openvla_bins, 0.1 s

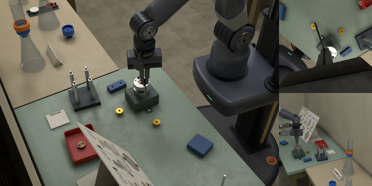R 17 -44 1261, 2 70 72, -100 7 -4, 3. Base. Camera 1009, -2 -70 -72

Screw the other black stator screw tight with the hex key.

127 128 128 129 158 158 0 128 128 128
